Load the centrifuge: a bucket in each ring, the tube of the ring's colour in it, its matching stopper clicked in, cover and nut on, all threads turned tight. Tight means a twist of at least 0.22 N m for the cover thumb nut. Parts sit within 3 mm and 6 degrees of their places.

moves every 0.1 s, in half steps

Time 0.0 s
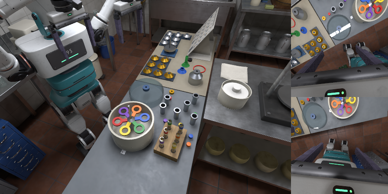C548 R421598406500600500434500425128e360553369 L473605451500600499434499425128e458561521

hold
B501500497
B505500488
B509500476
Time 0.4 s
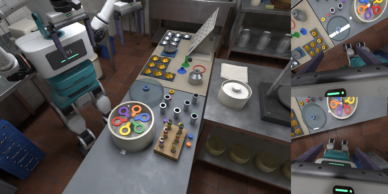C548 R420598405500600500432500426128e359553368 L474605447500600499432499426128e460561519

B514500464
L500500496 B518499454
R499500498 B521499445
R498500496 B524498437
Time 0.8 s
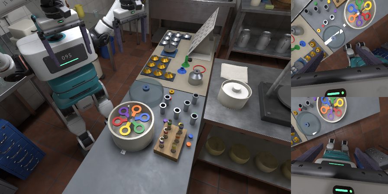C548 R418598390500600500422500438128e352553364 L477605424500600499422499437128e473561499

B526498431
L501500497 B528498427
B529498425
B529498425
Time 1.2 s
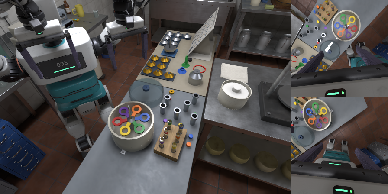C548 R410598370500600500410500457128e340553360 L475605389500600499410499457128e488561464

B528498427
L498500501 B526498431
B524499436
B521499443
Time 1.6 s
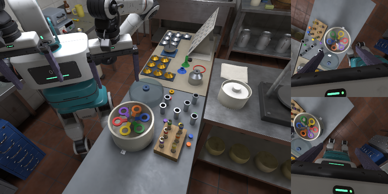C548 R398598353500600500403500477128e328553358 L467605359500600500403500477128e495561428

B518499452
B515499462
R501500502 B510500473
L502500504 B505500485
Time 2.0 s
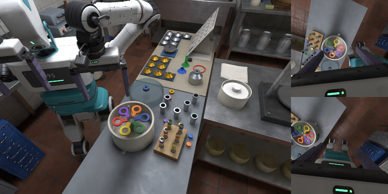C548 R392598346500600500401500487128e321553359 L460605345500600500401500487128e495561408

B502500497
B501500507
B502500515
R502500499 L502500499 B503500522
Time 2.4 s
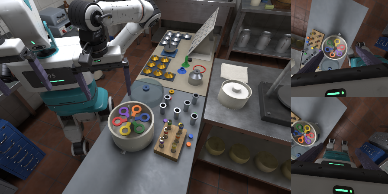C548 R394598346500600500401500485128e322553357 L462605346500600499401499484128e496561409

B504500530
B506500538
L501500502 B507501545
B507501551
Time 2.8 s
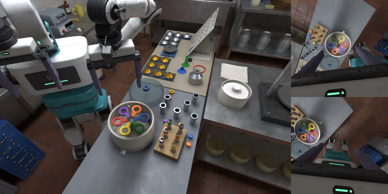C548 R404598345500600500404500472128e330553348 L472605354500600499404499472128e497561420

R503500501 B508500557
L501500502 B509500563
B510501568
B510501572
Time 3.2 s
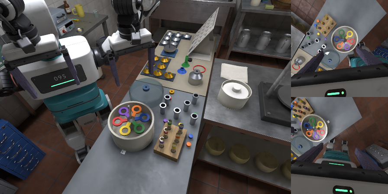C548 R420598348500600500411500454128e347553336 L484605370500600499411499453128e496561438

B510501575
B511501578
B511501580
B511500580
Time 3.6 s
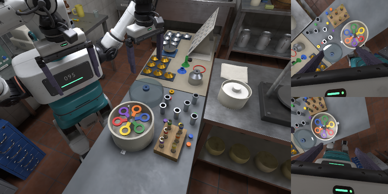C548 R438598354500600500425500433128e369553326 L495605392500600499426499433128e490561461

L501500502 B511500580
B511501579
B511501578
B510501575
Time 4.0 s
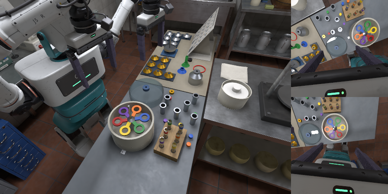C548 R454598366500600500444500417128e394553321 L500605416500600499444499417128e478561482

B510501571
B510501567
B509500563
B508500557
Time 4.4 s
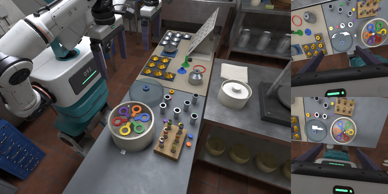C548 R464598376500600500460500408128e417553322 L500605434500600499460499408128e464561497

B507500551
L499500498 B506501545
B505501537
B504500529
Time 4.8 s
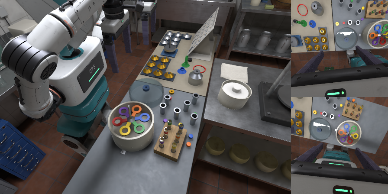C548 R470598386500600500474500403128e431553325 L497605449500600499475499403128e453561505

R499500498 B503500522
B502500514
L501498497
hold
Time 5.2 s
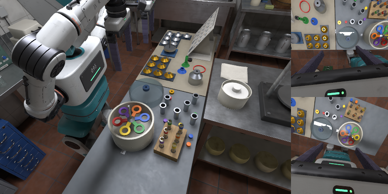C548 R471598389500600500478500402128e435553326 L496605452500600499478499402128e450561507

L499500498
hold
R500500500
hold
hold
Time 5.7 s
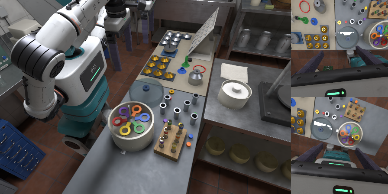C548 R471598388500600500478500403128e435553326 L496605452500600499478499402128e450561507

hold
L501500502
L501500506499498498500
L504498512499494498500
L505496518497492499500
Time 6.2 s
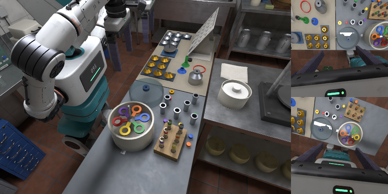C548 R471598388500600500478500403128e435553326 L497605453501600499480499402128e449562508

L505496524496490497500e480504514
L506498530496488496500e473504518
L506496535495486494500e474510524
L507496541493484495500e473514527
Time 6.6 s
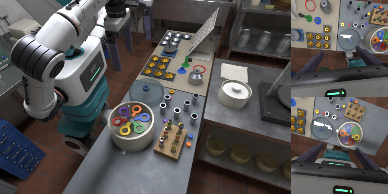C548 R471598388500600500478500403128e435553326 L498604460505600495489496401128e445563512

L506500548493482495500e470518529
L506502553491480496500e469522531
L506504553488478495500e467526532
L506508555488478495500e468530534
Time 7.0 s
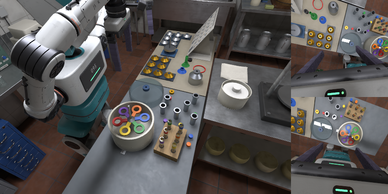C548 R471598388500600500478500403128e435553326 L500605471510599488504488401128e437568519

L506512555487480496500e470536533
L505516554485480496500e472542534
L506522551485480496500e474546533
L506530546484480499500e478550531
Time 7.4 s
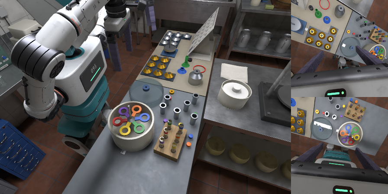C548 R471598388500600500478500403128e435553326 L501608483515596478519476405128e431578527

L506536539482482500500e484554530
L509540531482484500500e489558528
L513544521483488502500e497560524
L514546511481492503500
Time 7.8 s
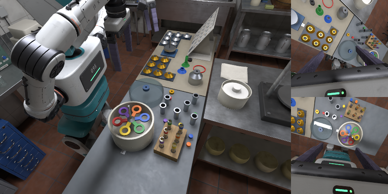C548 R471598388500600500478500403128e435553326 L503617490518592466530462412128e429592534

L517548498481494503500
L521548487484496504500e520560512
L523546475487500505500e533560508
L526546462488504504500e538554503
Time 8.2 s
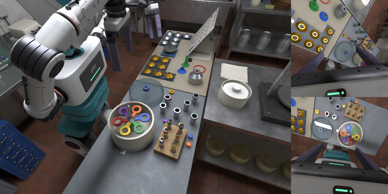C548 R471598388500600500478500403128e435553326 L507628487517587454533451419128e433605537

L526542453488506504500e543550501
L527536446491508505500e550542493
L526534440496508504500e555532488
Re500500500 L522532437498510505500e555524484
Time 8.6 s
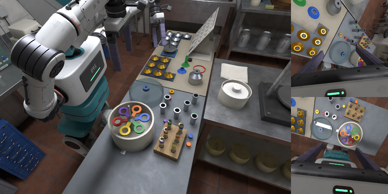C548 R471598388500600500478500403128e435553326 L513636475511585448531447421128e444615535

L519528439501512506500e557514480
Re501498497 L518524437505512506500e556502478
Re502502499 L512528445508510507500e549492477
Re502506499 L510524453510508506500e545488477
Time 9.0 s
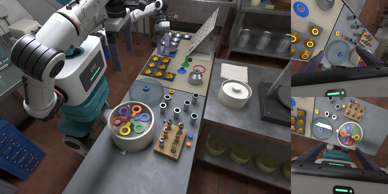C548 R471598388500600500478500403128e435552326 L517642462502587450526451417128e456616530

Re500504500 L509522460513506507500e542482477
L508520467514504506500e537478477
L507518474515504504500e533472477
L506516481517504503500e530466476
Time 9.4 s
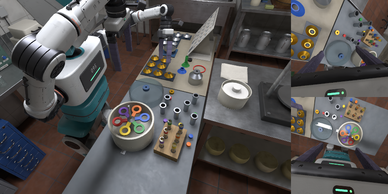C548 R471598388500600500478500403128e436553326 L519647454496592460524462411128e465611525

L508512489519502502500e528464475
L509510495521500501500e520464478
L507508501520500499500e518462478
L509504504520500499500e514464479
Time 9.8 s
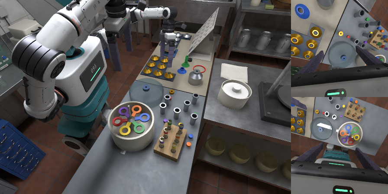C548 R471598388500600500478500403128e436553326 L520649453495597475524477406128e470602520

L509502509519498497500e509464482
L509500513517496498500e505466484
L509498513516496496500e504468485
L510498515514496497500e502470486
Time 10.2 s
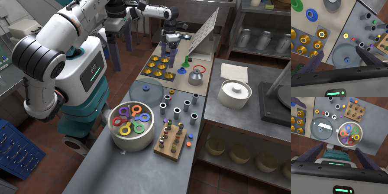C548 R471598388500600500478500403128e436553326 L523649456497599488526489404128e472595516

L508496516513496498500e501474488
L507496514512496496500e500478491
L505496513510496497500e498480492
L504496512508498498500e497486495
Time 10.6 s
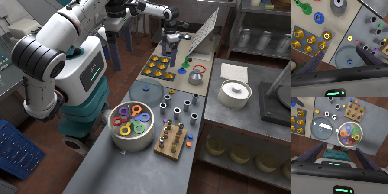C548 R471598388500600500478500403128e436553326 L524649459499600497529497404128e472590514

L505496509505498497500e500492496
Le500492496
L501500502502500499500
hold
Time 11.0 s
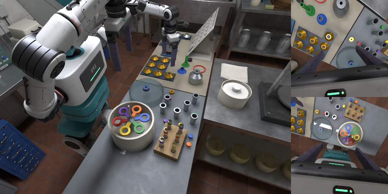C548 R471598388500600500478500403128e436553326 L525648460500600500530500404128e472588513

hold
R513512503500496500500
R528526506500492500460
R545544509500490500460
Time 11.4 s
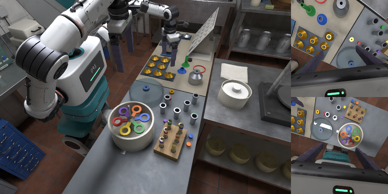C548 R474600389500600500481500402128e438554327 L525648460501600500529500404128e472588513

R555560511500488500460e537524511
R557572511500486500460e538528510
R557580511500486500460e540532509
R557584511500488500466e542536508
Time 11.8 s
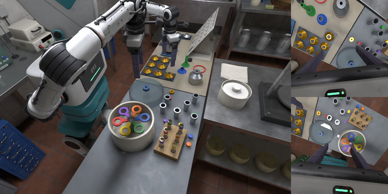C548 R487616391499600500491500400082e447561329 L525648460500600500529500404128e472588513

R555586511501490497500e540538509
R552586510501490497500e538540508
R547588510500490500500e537542511
R545590509500490500500e536542513
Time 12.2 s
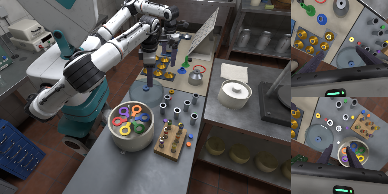C548 R498636394499600500499500400054e456570332 L525648460500600500529500404128e472588513

R545590509501490497500e533544512
R542590508501490497500e533548512
R539590507500490500500e530550516
R538590508500492500500e529550517
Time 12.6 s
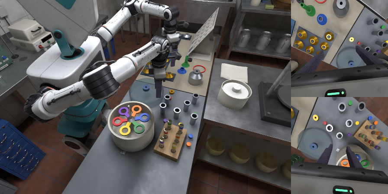C548 R508656395499600500507500400054e464581335 L525648460500600500529500404128e472588513

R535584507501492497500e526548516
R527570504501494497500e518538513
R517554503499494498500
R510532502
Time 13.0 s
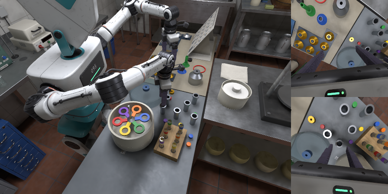C548 R514672397500600500512500401054e468590339 L525648460500600500529500404128e472589513

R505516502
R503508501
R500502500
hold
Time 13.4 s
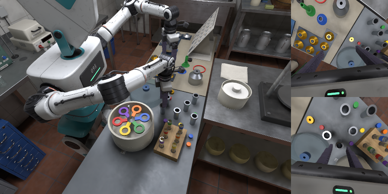C548 R514675397500600500512500401054e469591339 L525648460500600500529500404128e472588513

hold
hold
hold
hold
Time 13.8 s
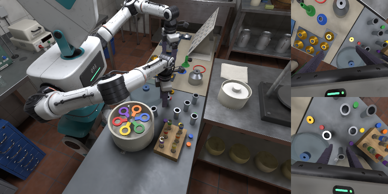C548 R514674397500600500512500401054e469591339 L525648460500600500529500404128e472588513

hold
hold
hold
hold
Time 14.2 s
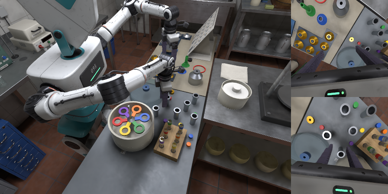C548 R514674397500600500512500401054e469591339 L525648460500600500529500404128e472588513

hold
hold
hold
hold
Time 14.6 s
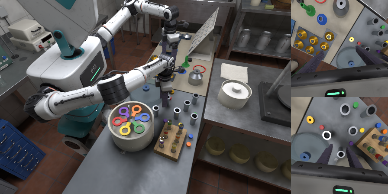C548 R514674397500600500512500401054e469591339 L525648460500600500529500404128e472588513

hold
hold
R492498497500504500500
R483496493500508500500
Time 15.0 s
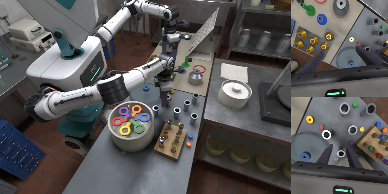C548 R513674396500600500510500401054e468591339 L525648460500600500529500404128e472588513

R470494486500514500500
R461494480501518502500
R461498481501518502500
R471502488500514500500
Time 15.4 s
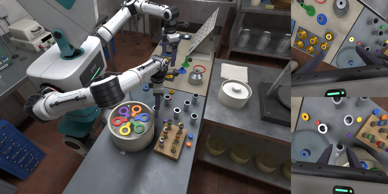C548 R505673393500600500498500400054e466587332 L525648460500600500529500404128e472588513

R485506492500508500500
R494506496
R497504499
hold
hold
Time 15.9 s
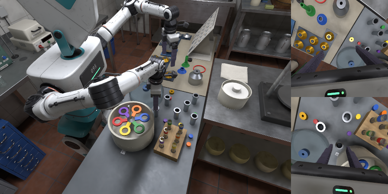C548 R504674392500600500495500400054e465586331 L525648460500600500529500404128e472588513

R501516502
R501530502e505508506
R500534500
R500532500
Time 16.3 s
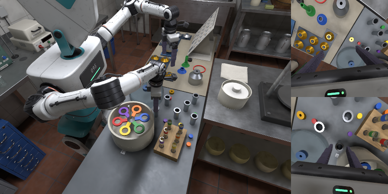C548 R504679392500600500495500400054e467588331 L525648460500600500529500404128e472588513

R500526500
R500514500
R500506500
hold
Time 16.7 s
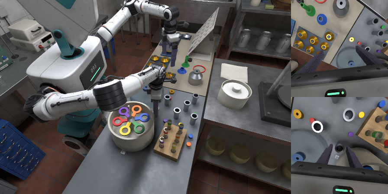C548 R504683392500600500495500400054e467590332 L525648460500600500529500404128e472588513

hold
hold
R500500500500500500478
hold
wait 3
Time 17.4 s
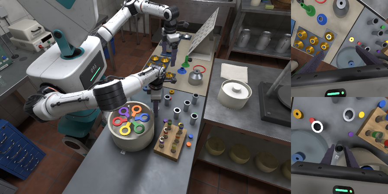C548 R504683392500600500495500400037e467590332 L525648460500600500529500404128e472588513

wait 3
R500500500500500500495
hold
hold
R500482500 L500502491500502500500
R499462498 L499504480500506500460
